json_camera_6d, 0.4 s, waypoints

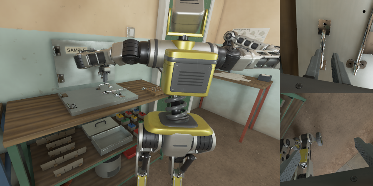R 534 -149 913, -6 93 36, 100 5 4, 110. L -273 -94 1097, -6 93 37, 53 34 -77, 22. Base. Camera 415, 6 -93 -36
{"right": {"position": [0.534, -0.149, 0.913], "rotation": [-0.017, -0.366, 0.930, 0.998, 0.052, 0.038], "gripper": 0.110}, "left": {"position": [-0.273, -0.094, 1.097], "rotation": [0.844, -0.148, 0.515, 0.532, 0.343, -0.774], "gripper": 0.022}, "base": [0.000, 0.000, 0.000]}

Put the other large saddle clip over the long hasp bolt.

{"right": {"position": [0.534, -0.149, 0.913], "rotation": [-0.017, -0.366, 0.931, 0.998, 0.052, 0.039], "gripper": 0.110}, "left": {"position": [-0.159, -0.095, 1.140], "rotation": [0.997, 0.039, 0.066, 0.047, 0.369, -0.928], "gripper": 0.027}, "base": [0.000, 0.000, 0.000]}
